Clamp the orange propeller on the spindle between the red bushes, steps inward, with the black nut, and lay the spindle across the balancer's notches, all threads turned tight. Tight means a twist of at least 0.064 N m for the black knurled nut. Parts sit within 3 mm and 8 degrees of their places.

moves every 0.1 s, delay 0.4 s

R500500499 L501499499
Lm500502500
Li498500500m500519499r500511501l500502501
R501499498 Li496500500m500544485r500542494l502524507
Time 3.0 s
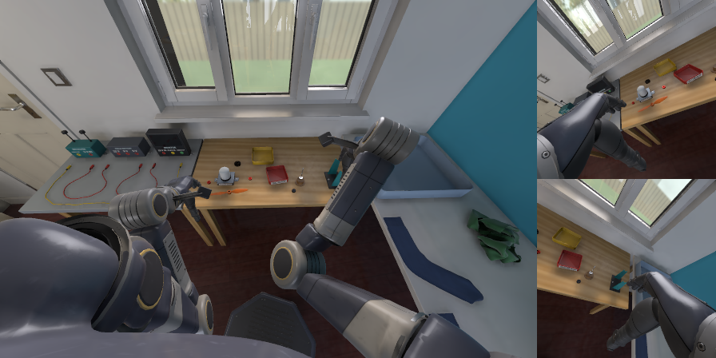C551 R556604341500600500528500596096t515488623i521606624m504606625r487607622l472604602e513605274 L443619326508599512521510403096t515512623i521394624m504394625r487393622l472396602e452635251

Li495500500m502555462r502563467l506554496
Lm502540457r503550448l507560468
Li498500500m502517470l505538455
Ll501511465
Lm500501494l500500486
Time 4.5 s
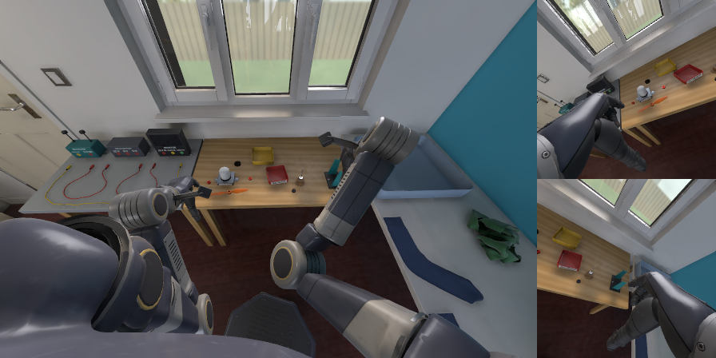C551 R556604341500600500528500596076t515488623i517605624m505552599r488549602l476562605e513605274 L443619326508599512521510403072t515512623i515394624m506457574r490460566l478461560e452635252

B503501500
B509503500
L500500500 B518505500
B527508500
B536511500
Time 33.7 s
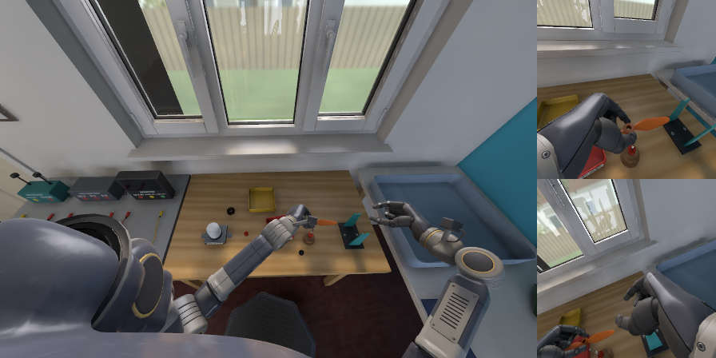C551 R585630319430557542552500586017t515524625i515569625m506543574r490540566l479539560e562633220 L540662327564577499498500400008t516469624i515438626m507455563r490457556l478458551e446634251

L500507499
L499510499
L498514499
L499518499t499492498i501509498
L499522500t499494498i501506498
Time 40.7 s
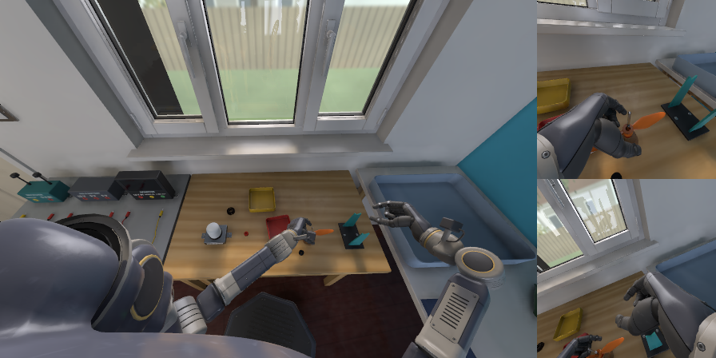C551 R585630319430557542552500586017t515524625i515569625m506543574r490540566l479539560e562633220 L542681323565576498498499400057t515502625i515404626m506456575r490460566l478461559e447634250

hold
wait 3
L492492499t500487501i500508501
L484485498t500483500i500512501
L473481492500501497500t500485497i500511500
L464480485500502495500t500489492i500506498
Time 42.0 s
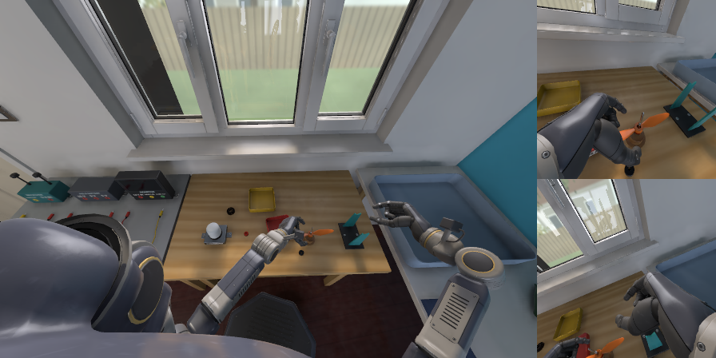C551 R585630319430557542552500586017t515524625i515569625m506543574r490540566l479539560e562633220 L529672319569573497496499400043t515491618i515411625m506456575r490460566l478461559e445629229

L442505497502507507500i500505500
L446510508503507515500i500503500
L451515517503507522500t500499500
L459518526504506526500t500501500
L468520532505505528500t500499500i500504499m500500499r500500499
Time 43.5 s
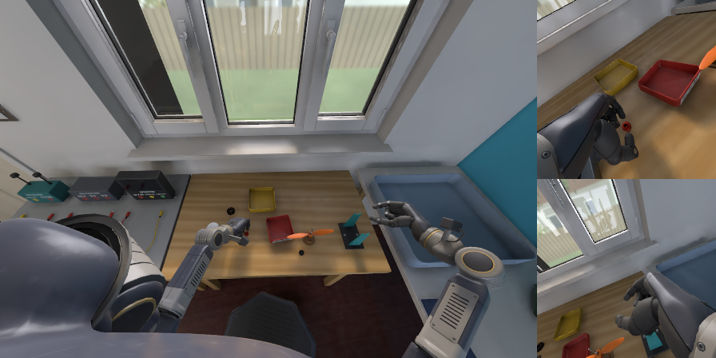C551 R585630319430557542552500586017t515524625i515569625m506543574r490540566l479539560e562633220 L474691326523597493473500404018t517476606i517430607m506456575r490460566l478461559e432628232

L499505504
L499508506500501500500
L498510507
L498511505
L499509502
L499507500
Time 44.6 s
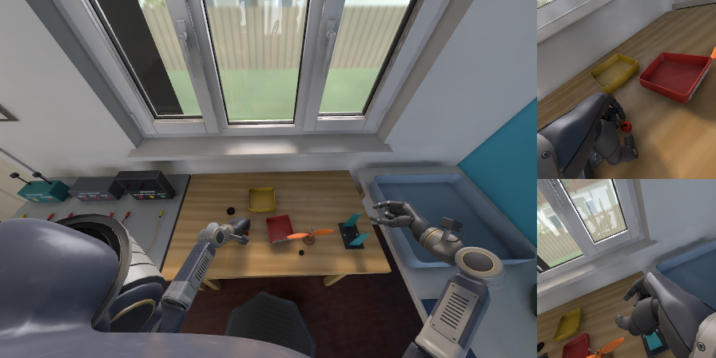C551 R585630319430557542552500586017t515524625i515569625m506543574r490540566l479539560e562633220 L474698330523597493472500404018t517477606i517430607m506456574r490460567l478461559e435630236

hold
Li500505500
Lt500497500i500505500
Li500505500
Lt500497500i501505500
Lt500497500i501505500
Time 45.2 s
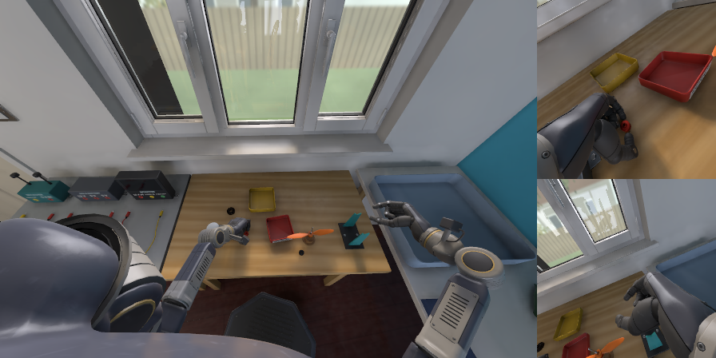C551 R585630319430557542552500586017t515524625i515569625m506543574r490540566l479539560e563633220 L474698330523597493472500404014t517474606i518434608m506456574r490460567l478461559e435630236

Lt500496500i500505500
Lt500499499i500502498r500500499
Lt501495498i501505497m500500498r500500497l501500498
Lt501492496i502508495m500500497
Lm500500497r500500497l501500497
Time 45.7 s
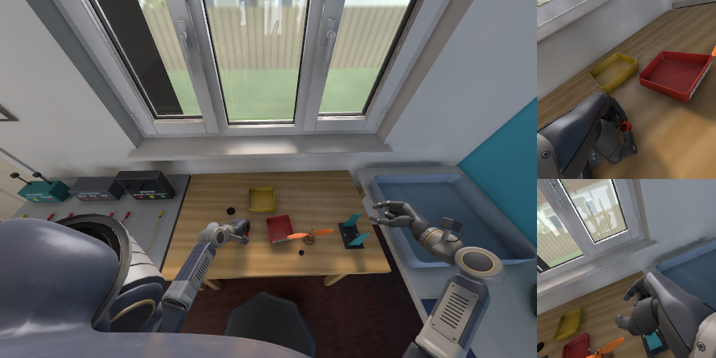C551 R585630319430557542552500586017t515524625i515569625m506543574r490540566l479539560e563633220 L474698330523597493472500404007t518471607i518440608m506456574r490460567l478461559e435630236

L500499500t500491496i501511495m500500497r500500497
L500491500500500499500m500500497r500500497l500500498
L502480503500500497500t500493497i502509496m500500497r500500497l500500498
L507468510501501491500t499496498i501507497m500500497r500500497l500500498
L513460517501501484500t499497498i501506497m500500497l500499498
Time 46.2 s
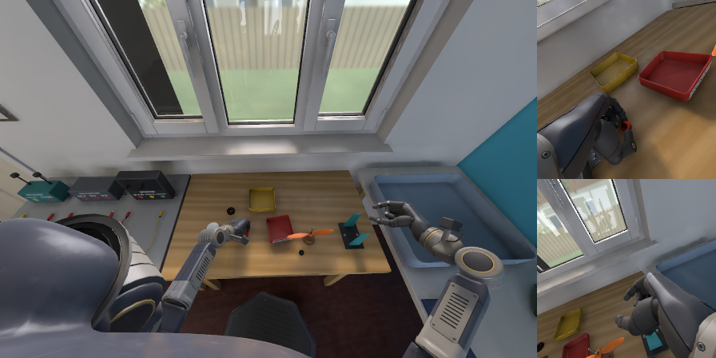C551 R585630319430557542552500586017t515524625i515569625m506543574r490540566l479539560e563633220 L474698330523597493472500404006t518469606i519440608m506456571r490460563l479461557e435630236

L517456523500502478500m500500497r500499498l500499498
R497500501498500501500 L519456526500502475500t500497498l500499498
R487502506492500505500 L520456527501502475500m500499498r500499499
R476504511486500510500 L520457526501501475500
R467506515482500516500 L522457524502500477500r499499499l500499499
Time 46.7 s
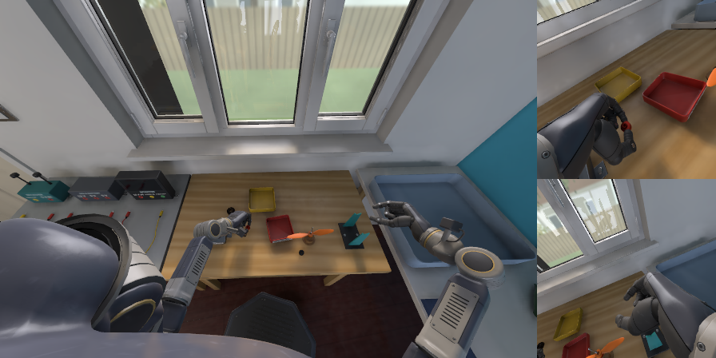C551 R585630319430557542552500586017t515524625i515569625m506543574r490540566l479539560e563633220 L479683335539592493471505404006t518469607i518440609m506456566r490460559l479460553e439632240

R463508517481501521500 L525457521504499480500
R464509516484503524500 L529457517507497485500
R467509514487505527500 L533458513509495489500r500499499
R469509512490507529500 L536459508511493491500
R471508511492508528500e485504502 L536463502512492490500t500496497i502508496r500499499
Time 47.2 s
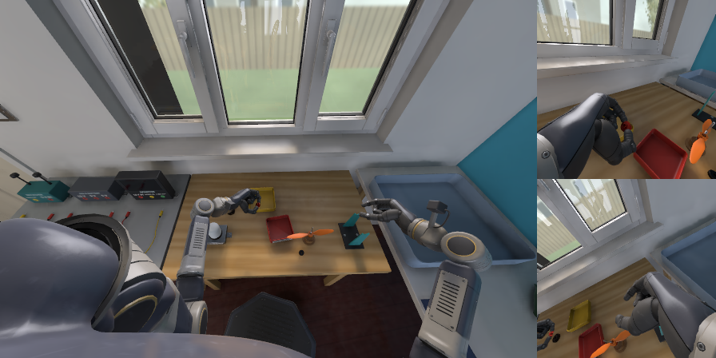C551 R575631323422553532550523583017t515524625i515569625m506543574r490540566l479539560e571632221 L490661348573568493474518405006t518469607i518440609m506455563r490459558l478459552e449635251

R473507510493507525500e487504500 L529477494510496485500t500495497
R475507509494505523500 L522491489508500481500t500494497i502509495m500500499
R474507510493505523500 L516501487506502478500t500492496i501511494
R471508511491504523500 L512507485504504476500t500495498i501508496
R469508511489503523500 L510509483504505475500t500494497i501509495
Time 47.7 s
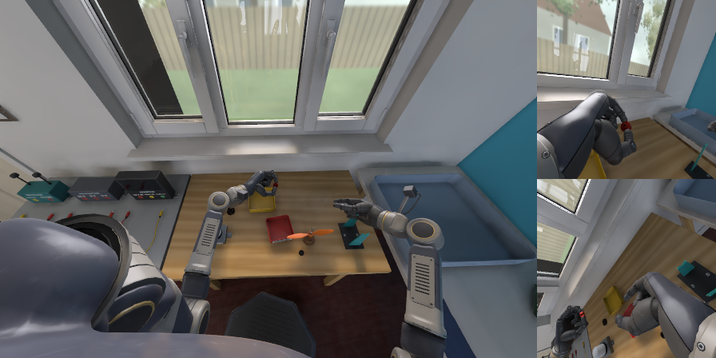C551 R557635332406515532534563570017t515524625i515569625m506543574r490540566l479539560e570632225 L509638355586550510489539408006t518469607i518440609m506455563r490458556l478458551e448634251

R466507510489503522500 L510509483504505474500t500493496i502510495
R467506507491502518500 L509509484504505475500t500492495i502511494
R475503502495501510500 L507507487503504480500
R484500499 L504504491502503487500t500492496
L502501495501501493500t500495497i502508496
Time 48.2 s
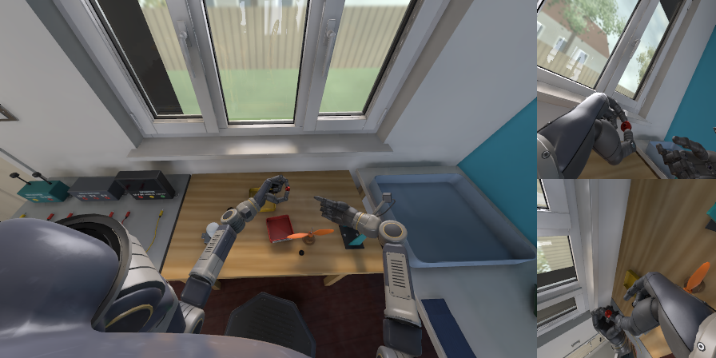C551 R540638339412477541503584554017t515524625i515569625m506543574r490540566l479539560e564634227 L520637346600506508504549413006t518469607i518440609m506455563r490457556l478458551e446634250

R498499498 Lt500497498i501506497
L500500498500501500500
Lm500500501
L499499500
hold
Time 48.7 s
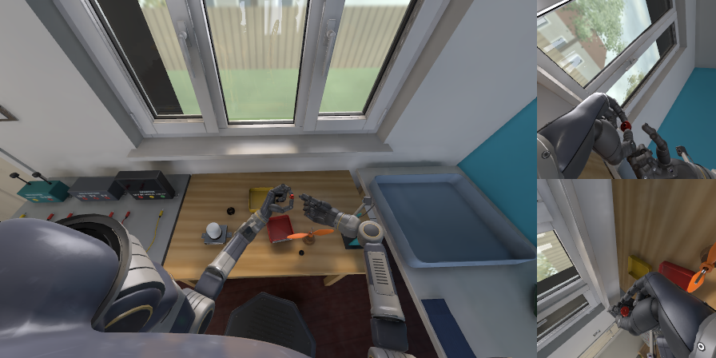C551 R531639341416468544493587549017t515524625i515569625m506543574r490540566l479539560e561634227 L522639342598479503514550414006t518469607i518440609m506455563r490457556l478458551e450635255

R498500499
R494501500
R489502500
R486502500
R485502500
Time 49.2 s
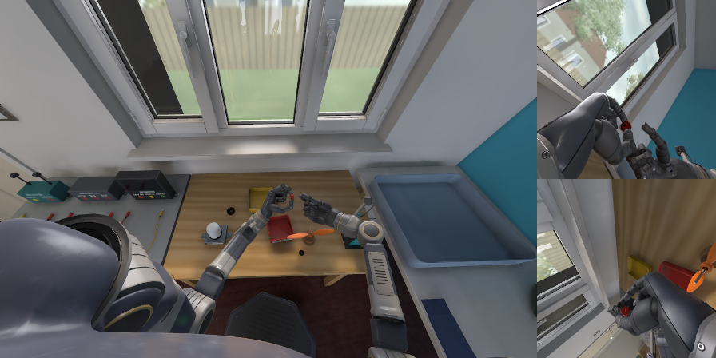C551 R531639340416468544493587549017t515524625i515569625m506543574r490540566l479539560e561634227 L522639342598479502513550414006t518469607i518440609m506455563r490457556l478458551e450635255

R486501499
R489500498501500500500
R493499498
R495499498
hold
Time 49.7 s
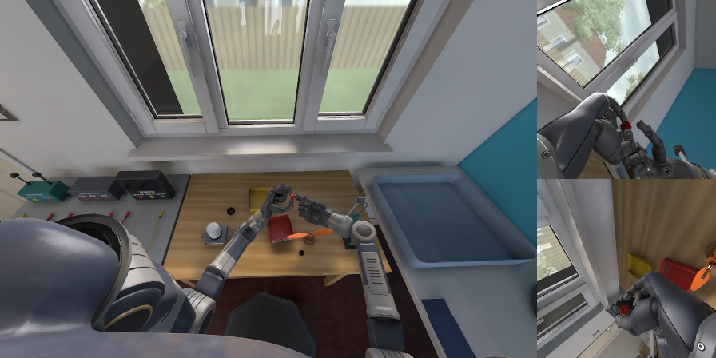C551 R525640341416468544493587549017t515524625i515569625m506543574r490540566l479539560e560634226 L522639342598479502513550414006t518469607i518440609m506455563r490457556l478458551e450635255

hold
hold
Rt500507500i500497501
hold
Rt500507500i500495500
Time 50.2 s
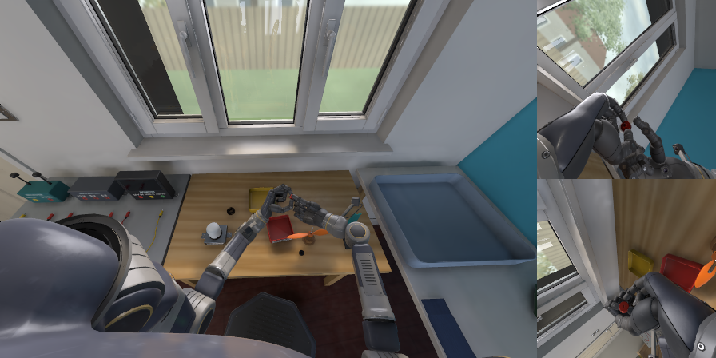C551 R522640341416468543493586550017t515524625i515569625m506543574r490540566l479539560e558634226 L522639342598479502513550414006t518469607i518440609m506455563r490457556l478458551e450635255

Rt500506500i500493500
Rt500505500i500493500
Rt500500499i501494500
Rt500505498i501495498
Rt501511496i502490496m500500497r500500498l500501498
Rt501517495i502486495r500500497l500500497
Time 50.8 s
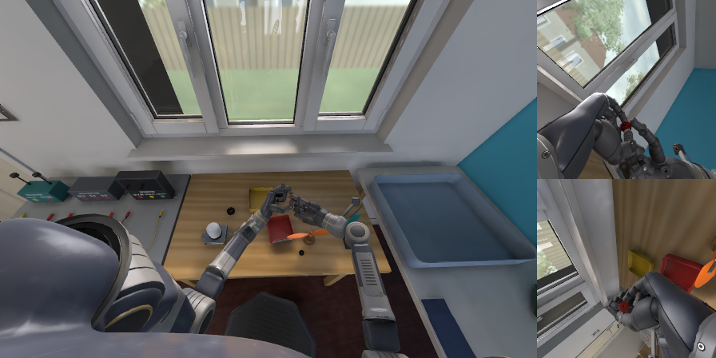C551 R522640341416468543493586550006t515532625i515563626m506543574r490540566l479539560e558634226 L522639342598479502513550414006t518469607i518440609m506455563r490457556l478458551e451635255

Ri502486495m500500497l501500497
Rm500500497r500500497l501500497
Rt502515495m500500497r500500497
Rm500500497r500500497l500500498
Rm500500497r500500497l500500498
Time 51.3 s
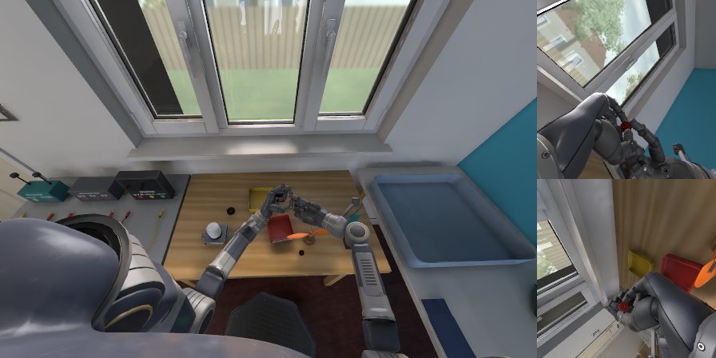C551 R522640341416468543493586550004t515533624i516561625m506544572r490540564l479539558e558634226 L522639342598479502513550414006t518469607i518440609m506455563r490457556l478458551e451635255

hold
Ri502485495m500500497r500501497l500501498 Lt499498499i501504498
Lt500499500i500501500
Rm500500497l500501498 Lt500501500i500499500
Rm500501498r499501499l500501499 Lt500503500i499498500
Lt500504500i500497499
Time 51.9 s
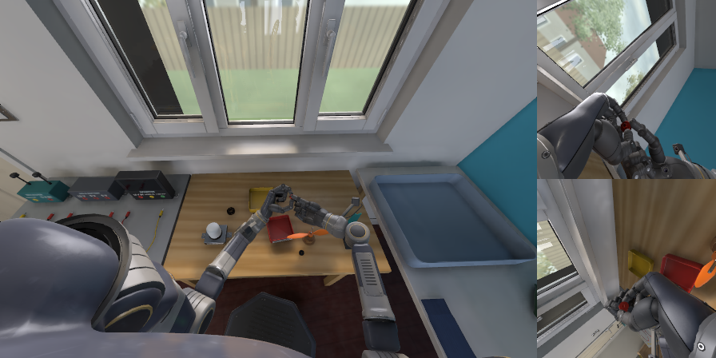C551 R522640341416468543493586550004t515533624i516561625m507544567r491540559l479539554e558634226 L522639342598479502513550414006t518469607i518440609m506455563r490457556l478458551e451635255

Lt500505500i499494499m500500501r500500501l500500501
Rm500500499r500502499l500501499 Lt499507500i499491499m500501505r500501502l501502503
Lt499504500m500500506r500502506l500501503
Lm500500506r500501504l501502505
Li500499500m500500505l500501503
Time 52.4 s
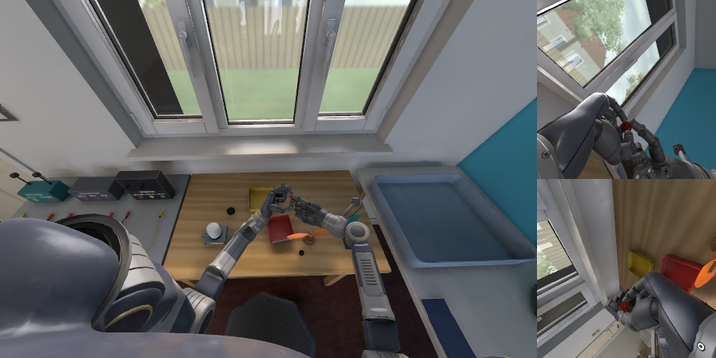C551 R522640341416468544493586550005t515533624i515561625m507545564r490541557l478541551e558634226 L522639342598479502513550414010t517472607i518437609m506455563r490457556l478458551e451635255

Lt500500499m500501504r500500502l500500503
Lm500501503l500500502
L498500498r500500502
L490500497m500500501r500500502l501500501
R503499500 L481499498499499502500r500500502l501500501
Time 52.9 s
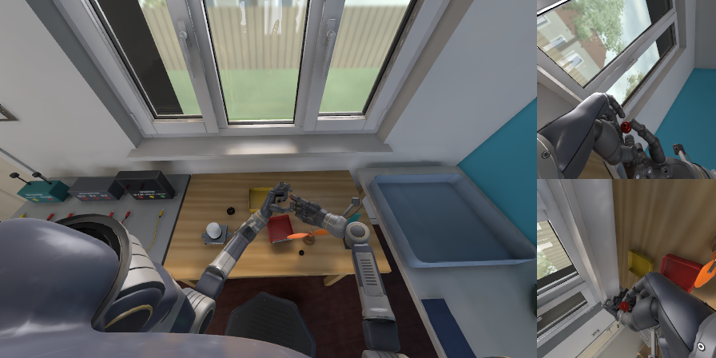C551 R522640341416468543493586550005t515533624i515561625m507545563r490543556l478542551e558634226 L522639342598479502513550414020t517477607i517428608m506456572r490459561l478461556e450635255

R512499504501499497500 L475497502497498507500
R522498510504497491500e532494514 L477494507494498513500r500501501l500500501
R529496519509494483500e548488525 L487493513490497519500r500501501
R533496524512492476500 L496495513487496524500
R531496521513490473500 L496500503485496525500
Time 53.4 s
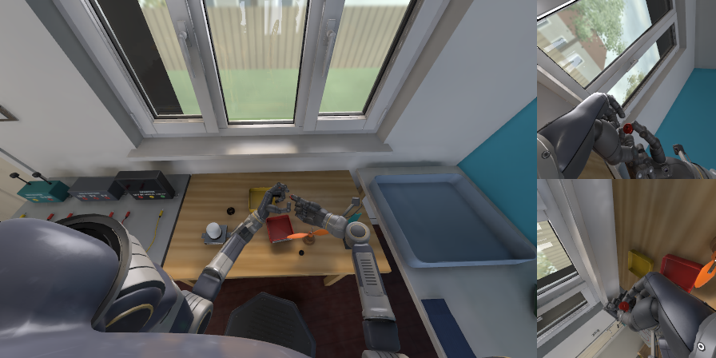C551 R523640341416468543493586550005t515533624i515561625m507545563r490543556l478542551e561634227 L517639341598482503512549414019t517477606i517428608m506457574r490459565l479461559e447634251

R526498514513490473500 L492505490485496524500e469493483
R520500504512492476500 L488509478487497521500
R516502498510493479500 L487511471488498518500
R515504494510492478500 L486515466488498515500
R516506490511491475500e512494496 L485519458490499511500
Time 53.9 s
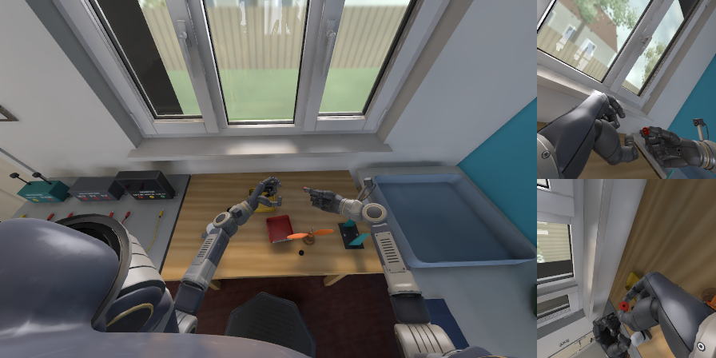C551 R538640350404497527516574566005t515533624i515561625m507545563r490543556l478542551e583626240 L511640345597523508501532405019t517477606i517428608m506457574r490460566l479460559e436632242

R516510483512491473500e508497487 L484522453491499508500
R515513476513490472500 L485521451491499506500
R511516469512491475500 L487517458492500505500
R507518462512492479500 L491512471495501503500
R505519460511493482500e448522460 L494509481497501502500
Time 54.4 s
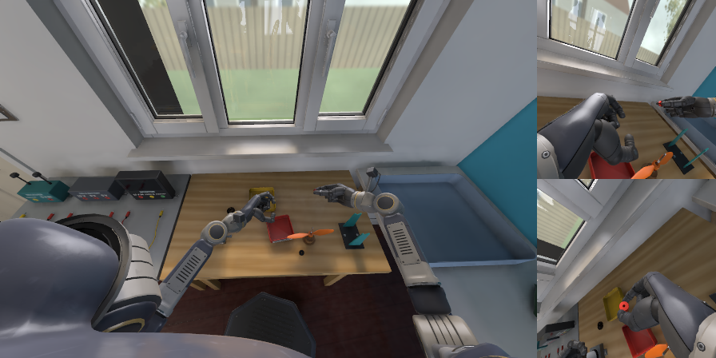C551 R548644348408536515532547582005t515533624i515561625m507545563r490543556l478542551e589623238 L503649327586551504498511401019t517477606i517428608m506457574r490460566l479460559e417622230

R502515470508495486500e441520474 L497505490498500501500
R499511480505497491500e441514490
R499510484503497494500e427509506
R500505489504497495500e419502522
R499504490504498495500e429494526 L499500499
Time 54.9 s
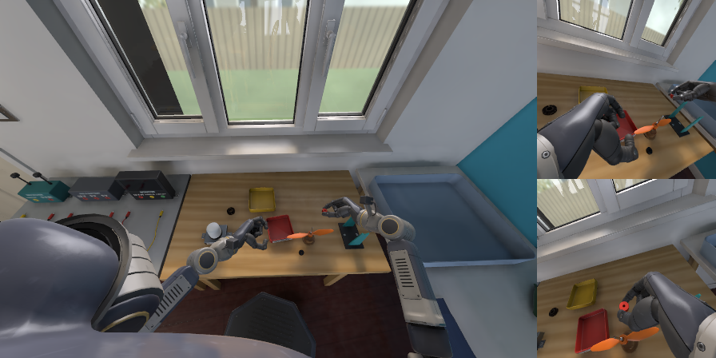C551 R554655330428568515532514594005t515533624i515561625m507545563r490543556l478542551e569632221 L497657311582557499498501400019t517477606i517428608m506457574r490460566l479460559e411614222

R498507486503498495500e448491517
R497509485502497495500e465491508
R495510491e482494500
R492509497e492497497
R494505500
